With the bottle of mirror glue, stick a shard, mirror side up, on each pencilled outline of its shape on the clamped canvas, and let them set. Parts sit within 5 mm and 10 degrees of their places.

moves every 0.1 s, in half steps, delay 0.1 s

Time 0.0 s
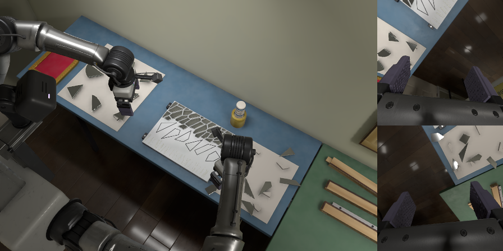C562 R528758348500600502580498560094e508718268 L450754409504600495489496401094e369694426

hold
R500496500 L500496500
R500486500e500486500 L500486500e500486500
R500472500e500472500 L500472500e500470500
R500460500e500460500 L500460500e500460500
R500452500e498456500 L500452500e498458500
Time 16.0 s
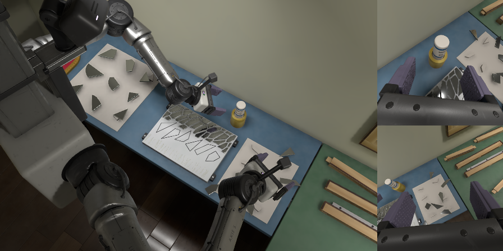C562 R558739342566558549560500420094e491693249 L531795432583555510512501401070e437733476

L540526503
L520512503
hold
L500502500
hold
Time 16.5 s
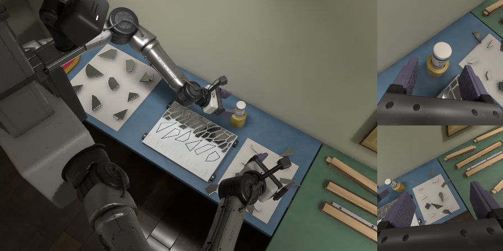C562 R558739342566558549560500420094e491693249 L536798433583555510512501401070e440736473

L502502498
L516508502
L530518504
L538526503
L542530504
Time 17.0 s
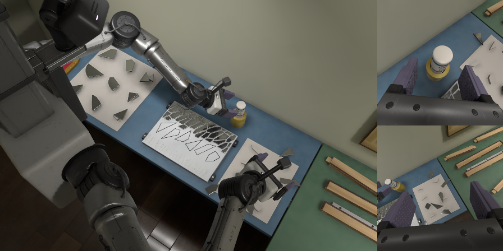C562 R558739342566558549560500420094e491693249 L542802434583554510512501401070e442739469

L540528503
L536522503500500500484
L530518504
L524514503
L512510502
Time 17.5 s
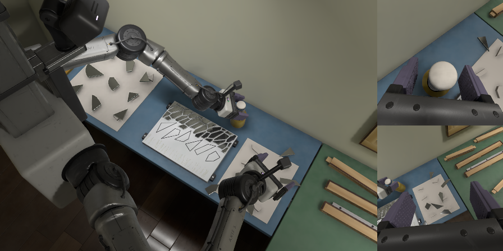C562 R558739342566558549560500420094e491693249 L551808435583555510512501401069e447744460

hold
L500500500
L500498500500500500477
hold
hold
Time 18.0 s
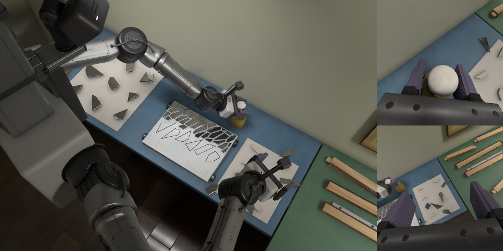C562 R558739342566558549560500420094e491693249 L551808434583555510512501401036e447744459

hold
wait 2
L500480500
L500456500
L502432502
L498424498
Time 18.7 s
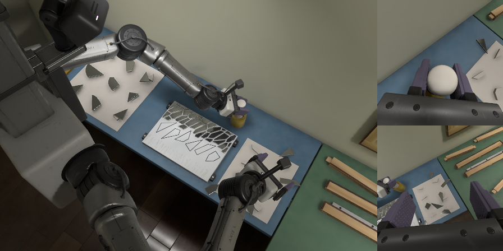C562 R558739342566558549560500420094e491693249 L551802434583555510512501401035e447738462

L487432478
L472452456
L461478434498502500500
L454498423e500498498
L451514419500506500500e503508492
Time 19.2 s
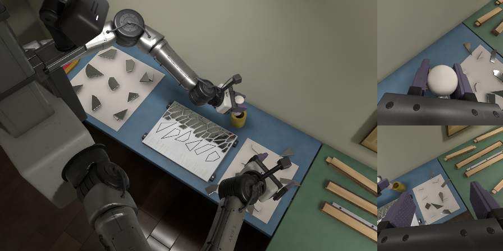C562 R558739342566557549560500420094e491693249 L544789424583555509511500401035e447730464

L452522421500510500500e508516485
L454528425500510500500
L455530427500512500500
L455530427500512500500
L459526432500510500500
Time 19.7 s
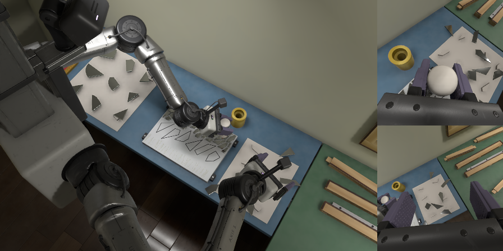C562 R558739342566558549560500420094e491693249 L531796403584554502502500400035e448736460

L467522445500508500500
L479514463500506500500
L488508482500504500500
hold
hold
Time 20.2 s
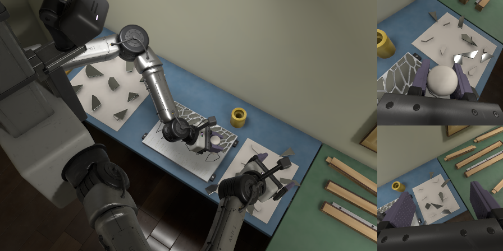C562 R558739342566558549560500420094e491693249 L525800392584554497496500400035e449740457

hold
L502512500
L500524500
L500530500
L498526500
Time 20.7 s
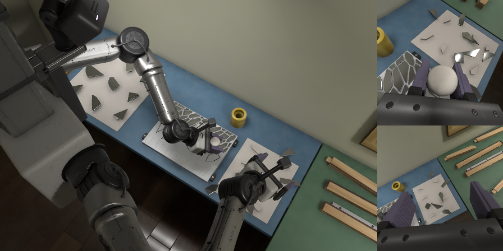C562 R558739342566558549560500420094e491693249 L525805392584554497496500400035e449743456

L500514500
L500502502
L493488507
L481476518500498500500
L467480534500496500500
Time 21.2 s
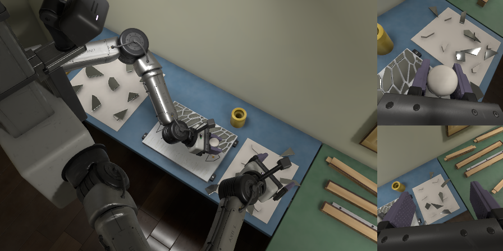C562 R558739342566558549560500420094e491693249 L523804394584554497496500400035e448742459

L460496545500496500500
L467516534500496500500
L484526516
L496518501
L500502502
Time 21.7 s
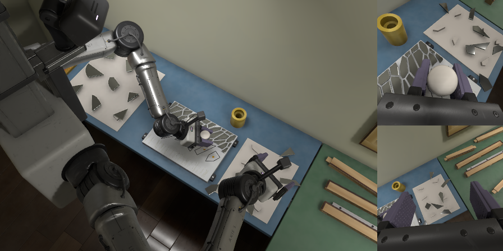C562 R558739342566558549560500420094e491693249 L517806400584554499499500400035e443744465

L491488505
L479476509
L457480516500498500500
L442496522
L455516518500498500500
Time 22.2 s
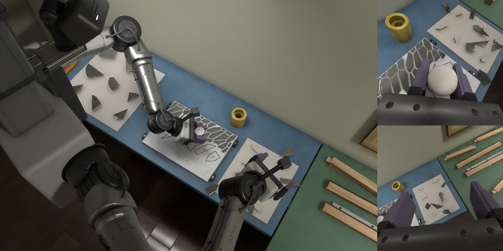C562 R558739342566557549560500420094e491693249 L508803404584554500500500400035e440742471

L481526507e494514503
L498518500
L500504502
L491488509
L481476518500498500500
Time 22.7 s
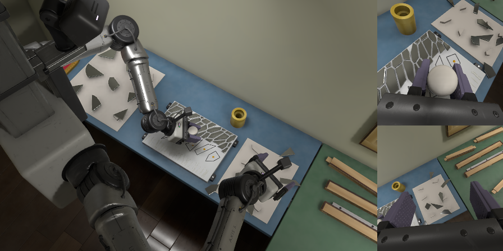C562 R558739342566558549560500420094e491693249 L505805406584554500500500400035e438743473

L469480534500494500500
L458496545500494500500
L467516534500496500500
L486526516
L498518502
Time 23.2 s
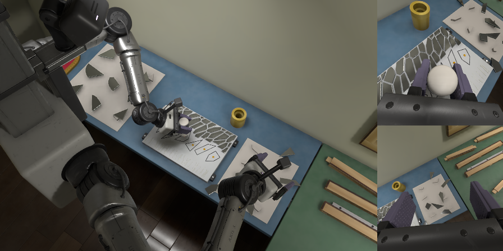C562 R558739342566558549560500420094e491693249 L497806414584554503504500400035e432743480

L498502500
L489488505
L479476509500498500500
L457480516
L442496522500496500500
